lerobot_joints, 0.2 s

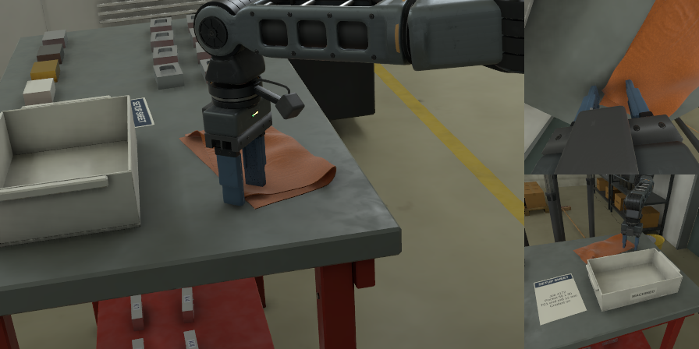R joints 12 81 89 72 -81 -87 -2, 762 -477 875, 0 -1 -100, -99 -14 0, 50. Torso joints 299. Camera 1514 144 1345, -71 -56 -42, -59 81 -8
{"j1.pos": 12.4, "j2.pos": 81.3, "j3.pos": 89.2, "j4.pos": 71.6, "j5.pos": -81.5, "j6.pos": -87.5, "j7.pos": -2.2, "grip.pos": 53, "t1.pos": 298.8}

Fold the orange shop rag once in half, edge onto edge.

{"j1.pos": 12.4, "j2.pos": 80.9, "j3.pos": 89.3, "j4.pos": 72.5, "j5.pos": -81.3, "j6.pos": -87.5, "j7.pos": -3.1, "grip.pos": 11, "t1.pos": 298.6}
